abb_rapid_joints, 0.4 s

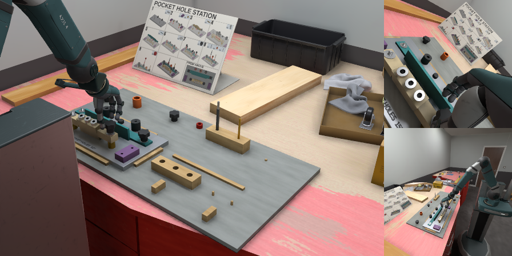R joints 77 24 125 -7 0, 190 -480 114, 0 0 -100, 23 -97 0, 46, tips 15 14 125, 24 75 125, 6 75 125. Torso joints 753. Base. Camera -736 309 779, 53 -68 -50, -78 -62 1
MoveAbsJ [76.5,24.4,125.5,-6.7,-0.1], vmax, fine, tool0;
g_MoveTo 46.0;
Set_thumb [14.5,14.1,124.9];
Set_index [24.4,75.0,125.1];
Set_middle [5.9,75.2,125.1];
Set_torso [752.6];
Set_base [0.0,0.0,0.0];

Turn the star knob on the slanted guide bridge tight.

MoveAbsJ [76.9,27.3,120.0,-4.1,-0.1], vmax, fine, tool0;
g_MoveTo 36.1;
Set_thumb [15.4,24.3,123.6];
Set_index [24.3,75.8,125.1];
Set_middle [5.9,75.0,125.1];
Set_base [0.1,0.0,0.0];
